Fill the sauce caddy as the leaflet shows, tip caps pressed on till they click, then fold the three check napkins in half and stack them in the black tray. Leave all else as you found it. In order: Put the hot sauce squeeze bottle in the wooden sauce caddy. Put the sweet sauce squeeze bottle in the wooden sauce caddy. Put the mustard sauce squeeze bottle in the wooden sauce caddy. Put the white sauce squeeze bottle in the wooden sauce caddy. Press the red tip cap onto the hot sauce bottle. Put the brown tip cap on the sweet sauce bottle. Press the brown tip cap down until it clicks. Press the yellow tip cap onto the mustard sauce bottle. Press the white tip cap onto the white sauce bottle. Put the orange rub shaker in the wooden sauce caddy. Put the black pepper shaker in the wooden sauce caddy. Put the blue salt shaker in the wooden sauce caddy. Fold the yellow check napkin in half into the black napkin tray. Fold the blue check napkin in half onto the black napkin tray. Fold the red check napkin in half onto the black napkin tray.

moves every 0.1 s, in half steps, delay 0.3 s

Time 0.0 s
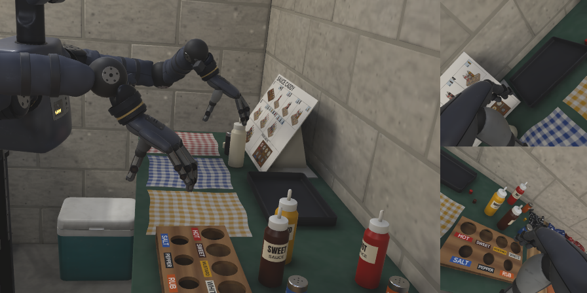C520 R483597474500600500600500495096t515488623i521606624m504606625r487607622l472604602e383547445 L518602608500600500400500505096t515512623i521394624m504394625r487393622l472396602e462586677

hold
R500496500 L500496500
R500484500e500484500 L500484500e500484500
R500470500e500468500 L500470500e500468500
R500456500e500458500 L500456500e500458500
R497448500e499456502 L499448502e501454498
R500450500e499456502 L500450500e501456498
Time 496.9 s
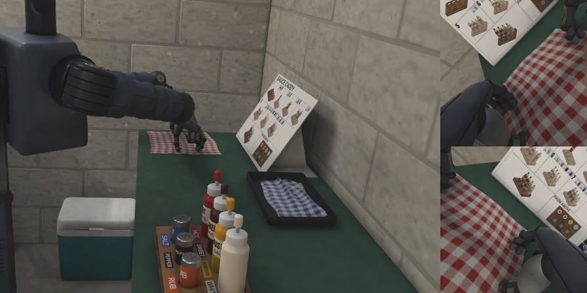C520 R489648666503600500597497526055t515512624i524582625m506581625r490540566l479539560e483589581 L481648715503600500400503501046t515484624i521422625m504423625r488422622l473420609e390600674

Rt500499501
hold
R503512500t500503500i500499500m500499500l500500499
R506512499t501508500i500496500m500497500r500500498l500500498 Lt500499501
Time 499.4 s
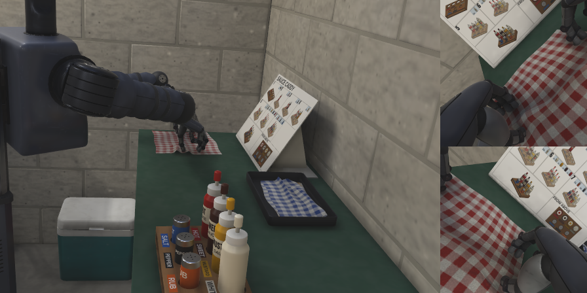C520 R492648666503600501597497525040t515519624i524574625m506574625r490540566l479539559e483589581 L483648715504600500400504502035t515478624i521427626m504427625r488427622l472425609e393600673

R496514499498498499500t500501500i500498499 L496514502t500496499i500505499m500502499r500506500l500506500
R497514500t501513498i499494499m500493498r500500498l500500498 L498514503t501485497i500509498m500504499r500506500l500506500
R500514500t503524494i499489497m500489496r500500497 L500512503498500499500t502475493i500513496m500506498r500505500l500505500
R507512501500500497500t503528492i499486497m500487495l501500497 L506512502t502471490i499514496m500507498
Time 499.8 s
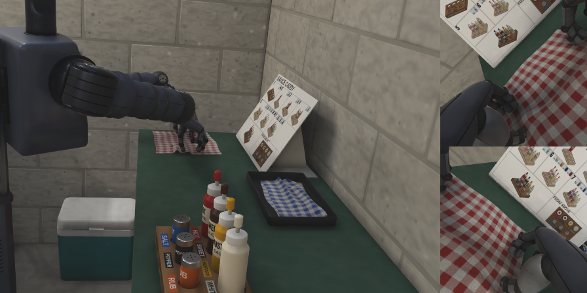C520 R492648666503600501597497525039t514519624i524572625m506572625r490540566l479539559e483589581 L483648715504600500400504502034t515479624i521429626m504429625r488428622l472426609e393600673

R514510501t504529490i499487497m499488496r500500497l501501497 L510508503t502476491i499512497m500508498r500503500l500503500
R513504500t503522491i499488497m499489497r500500497 L509504502t502484493i500510497m500507499r500504500l500504500
R506502499501500498500t502513495i499490498m499491498r500500497l500500498 L504504501501500498500t502483492i500512496m500506499r500505500l500505500
R507502501t501508497i499492498m500492498r500500497l500500498 L504504501t502484493i500512496m500505499r500505500l500505500
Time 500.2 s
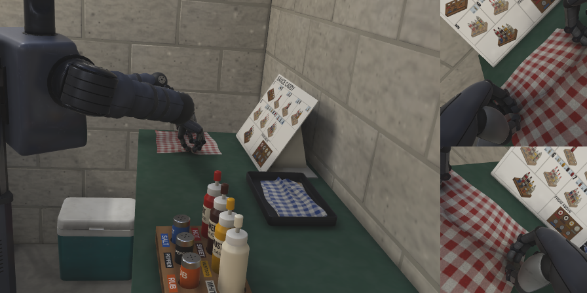C520 R492649667504600500596496526001t516543618i523559622m506560621r490540563l479539557e483589581 L483649715504600500400504501002t517456618i520442622m504436622r488435622l472433609e393600673

Rt500504500i499494499m500494499l500500498 L504504501t501488495i499511497m500504500r500504500l500504500
Rt500499502i499497500m501497500r500501497l500501498 Lt500493498i499509498m500502500r500503500l500503500
Rt499496504i500498501m501498501l500501498 L504506501500500500500t499497500i499506499m500501501r500503500l500503500
Rt499494504i500499501m501499501 Lt499501501i500504499m500500501
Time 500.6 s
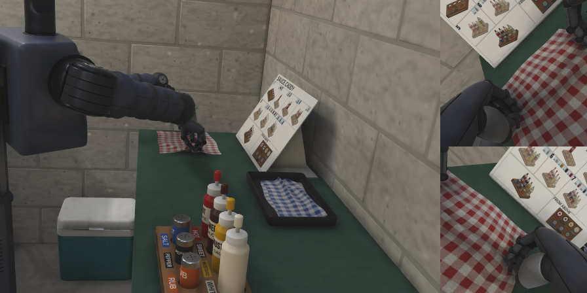C520 R493649667505600501596495526000t517549617i523555623m505555622r491540559l479540554e484589581 L484649716505600500400505502000t517455619i521441623m504441623r488440622l472439609e394600672

Rt498493504r499501499l500501499 Lt499503502i500503500r500502500l501502500
R504506501m500499500r499502500l500501500 Lt499504502i500502500r500502500
Rt498494502r499501501l500500501 L502506501t499504502i500500501m500499501l500501500
Rt498494502i500501501m500500501r500500503l501499502 Lt499504502l500501500
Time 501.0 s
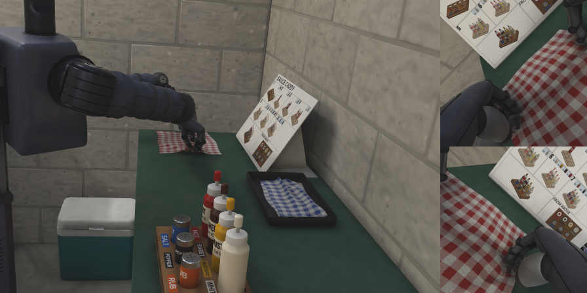C520 R493649666505600501596495526000t517545621i523554624m506554624r491541557l478541551e484589581 L484649716506600500400506502001t516458621i521443624m504441624r488444622l472442609e394600672

Rt498494502m500501501r500499503l501499503 Lr500501500l500501500
Rt498494502i501502501r500499503l501499503 Lm500501500l500502500
R500506500r500499503l500499503 Lm500501500l500501500
R498504499t498494502r500500503 L500506500m500500501r500496500l500496500
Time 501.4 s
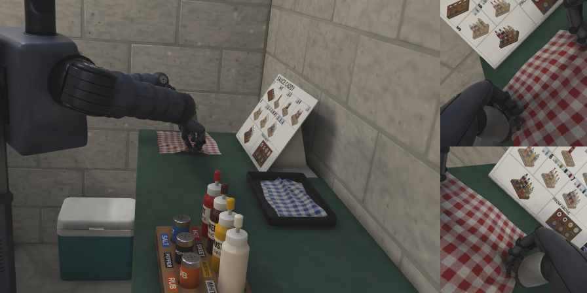C520 R493649667505600501596495526000t517543622i523553624m506553624r490542558l479541553e484589581 L484648716506600500400506502002t516460623i521444625m504441625r488445622l472443609e394600672

R496502499l500499502 L499504502t499501501i500501500r500501500l501500500
R496500499r500500502 L499502502t500495499i500504499m500501499l500501500
R496498499l501500501 Lt501489496i500507497m500503498l500503500
R494498501 L499500502t501484494i500510497m500505498r500502499l500502500
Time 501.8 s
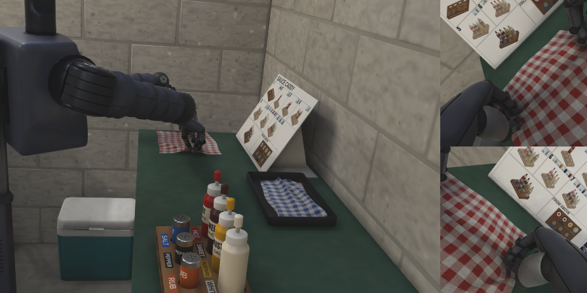C520 R493649666505600501596495526000t517542622i524554625m506554625r490541562l478540556e484589581 L485648715506600500400506502003t516460623i521444625m504442625r488444622l472442609e394600672

Rr500500501l500500501
Rl500500501 Lt501485494i499509497r500501500
L501498498t501485494i499511496m500503499r500501500l500501500
Lm500504499
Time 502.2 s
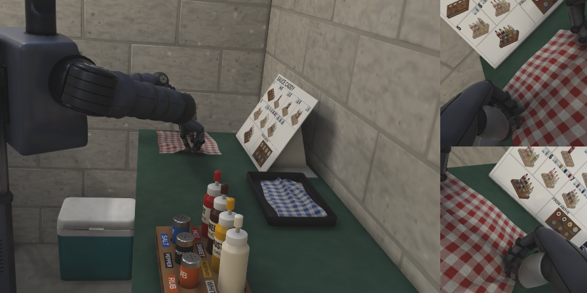C520 R492648666505600501596495526002t515538624i524555625m506555625r490541564l479539558e484589581 L484648716505600500400505502000t516458623i522444625m504444624r488447621l473445609e394600673

L500500500i499511496l500501500
Lt501485494r500501500l500501500
Lt501484494
hold
Li498512495l500501500
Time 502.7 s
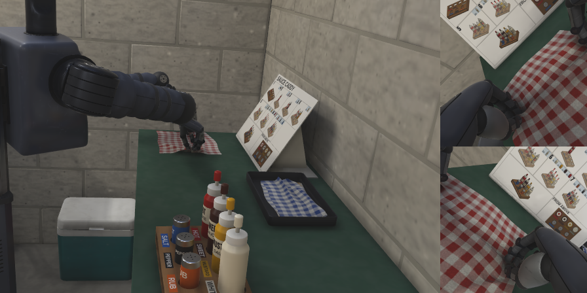C520 R492648666505600501596495526003t515537624i524555625m506555625r490541565l479539558e484589581 L484648716505600500400505502000t516458623i522444626m504445624r488448621l472446609e394600673

Rt500498500i500501500m500501500 Lm501504498r500501500
R499498502t500495500i500505500m500506500r500500501l500500501 Lt502484493
Rt500492500i500509500m500510500
R497496500t500492500i500509500m500509500
R497496500
R499498502
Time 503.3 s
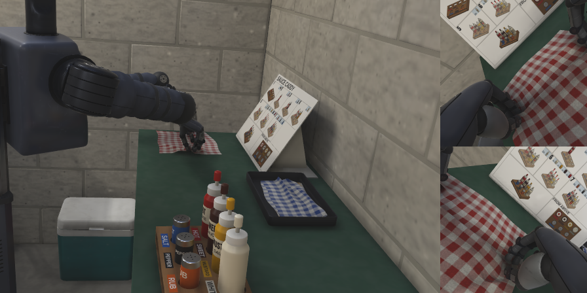C520 R492648667505600501596495526009t515534624i524558625m506558625r490541565l478539559e484589581 L484648716505600500400505502000t515457623i520444626m504445624r488450621l472448609e394600673

R500498503
hold
hold
hold
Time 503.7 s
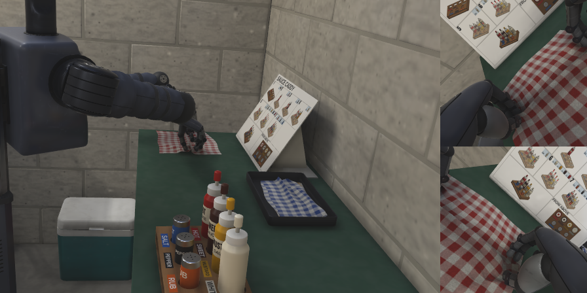C520 R492648667505600501596495526023t515528624i524566625m506565625r490541565l478539559e483588581 L484648716505600500400505502000t515457623i520444626m504445624r488450621l472448609e394600673

hold
R501502496
R503502492
R506504492
R505504494
hold
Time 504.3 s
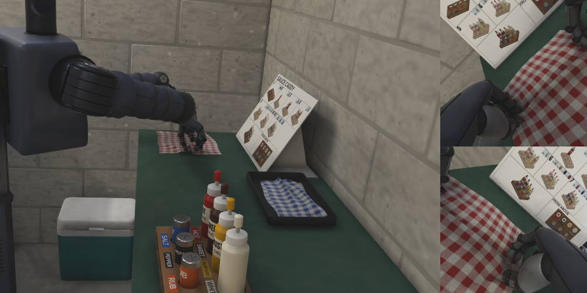C520 R492648667505600501596495526023t515528624i524566625m506565625r490541565l478539559e483588581 L484648716505600500400505502000t515457623i520444626m504445624r488450621l472448609e394600673

hold
Rt500503500i500498500m500498500
R501500498i500499500
Rt500501500i500498500
Rt500504499m500498499
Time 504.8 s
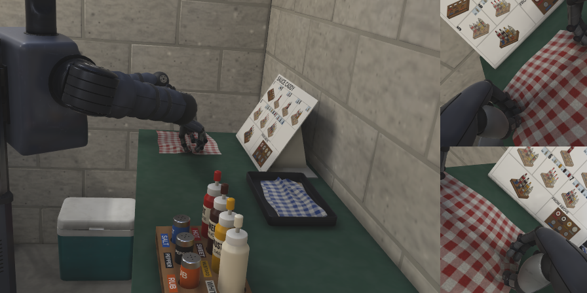C520 R492648666505600501596495526023t515528624i524566625m506565625r490541565l478539559e485589580 L484648716505600500400505502000t515457623i520443626m504445624r488450621l472448609e394600673

Rt501511497i499494499m500495498r500500498l501500498
Rt500501500i499500500m500499500r500499501l501500500
Rt500504500i500498500m500498500r500500499l500500499
R502500501t499495502i500502501m500502502r500500501l500500501
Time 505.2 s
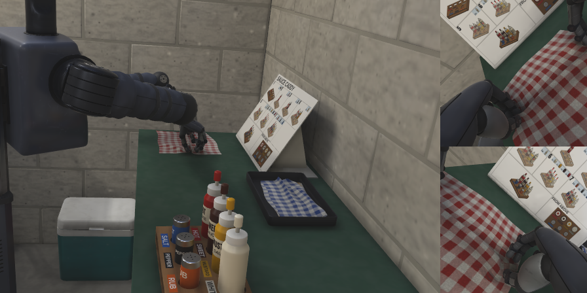C520 R493648666505600501596495526016t515532623i524563625m506563624r490541565l478539559e485589580 L484648716505600500400505502000t515457623i520444626m504445624r488450621l472448609e394600673

R502500501500500497500t500502500i500498500m500499500r500500499l500500499
Rt500499501i500498500m500498501r500500501l500500501
Rt500501500i500499500m500499500
Rt501507498i500496499m500496499r500500499l500500499
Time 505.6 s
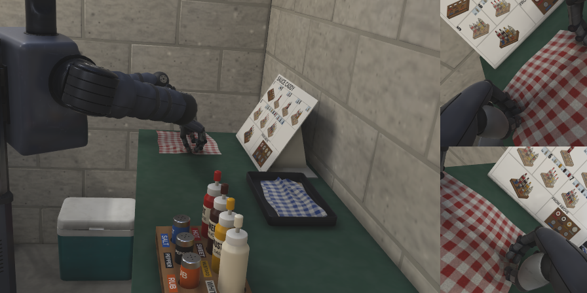C520 R493648666505600501596495526013t515534624i523562625m506561625r490540565l479539559e485589580 L484648716505600500400505502000t515457623i520444626m504445624r488450621l472448609e394600673

Rt500503500i500496500m500495500r500500501l501500500
Rr500500501
Ri500497501m500496501
Rt499501501i500496500m500495500
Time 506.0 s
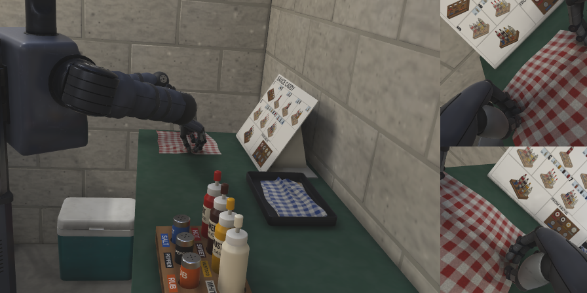C520 R493648666506600501596494526005t516538623i523558625m506558625r490540565l478539558e484589580 L484648716505600500400505502000t515457623i520444626m504445624r488450621l472448609e394600673

Rt499502501i500495500m500495500
Rt499503501i500494500m500494500
R501502498t500505500i500494499m500494499
Rt500507499i500493498
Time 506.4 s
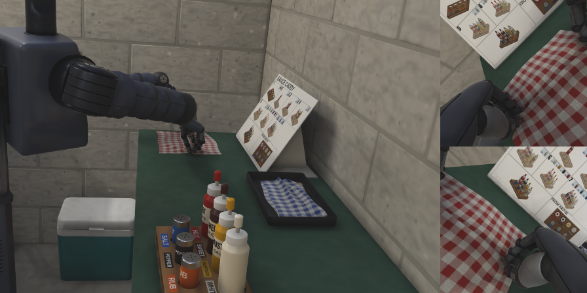C520 R493648666506600501596494526001t515538624i523554626m506553626r490540566l479539559e484589580 L484648716505600500400505502000t515457623i520443626m504445624r488450621l472448609e394600673

Rt500510497i499494498m499493496r500500499
Rt501518494i497491497m498490495r500500497l500500498
Rt502525490i496489495m498486492
Rr500500497l501500497
Ri497493497r500500497
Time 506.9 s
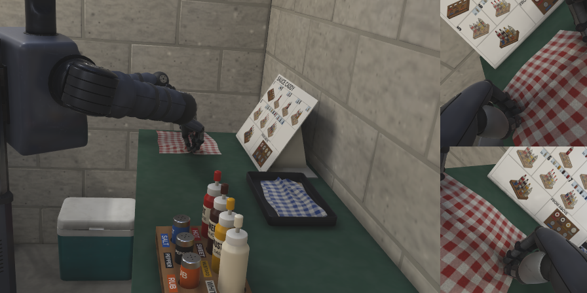C520 R493648666506600501596494526000t516538626i525551626m507551627r490540566l479539559e484589580 L484648716505600500400505502000t515457623i520443626m504445624r488450621l472448609e394600673

Rr500500497l501501498
Rr500500497l500500498
Rr500500497l500500498
R501500498l500500498 L500498500
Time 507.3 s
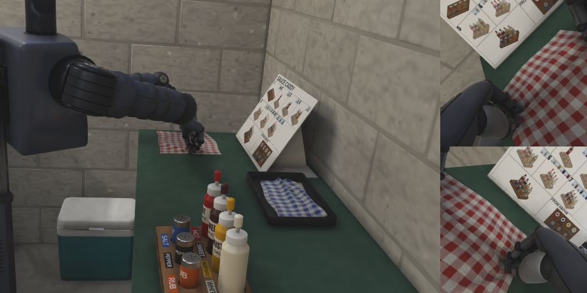C520 R493648666506600501596494526000t516542625i524547624m505550627r490540562l479539556e484589580 L484648716505600500400505502000t515457623i520443626m504445624r488450621l472448609e394600673

R501496498r500501497l500501498 L503494500
R501492498 L503492500
R501490498l500501499 L500490500
R500488497r499501499l500501499 L498488499
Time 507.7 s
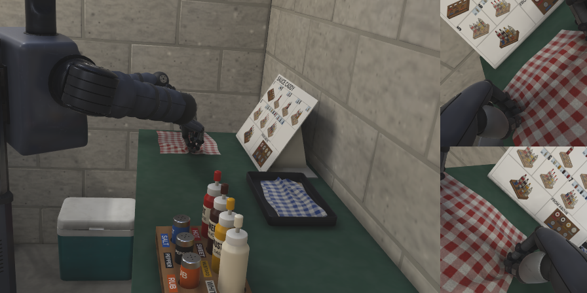C520 R493648666506600501596494526000t515542625i523547625m505550627r490540559l479540553e484589580 L484648716505600500400505502000t515457623i520443626m504445624r488450621l472448609e394600673

R500486497 L500486500
R501484496r499501499l500501499 L500484500
R502484494r500502499 L500484500
R502484494e510486497 L500484500
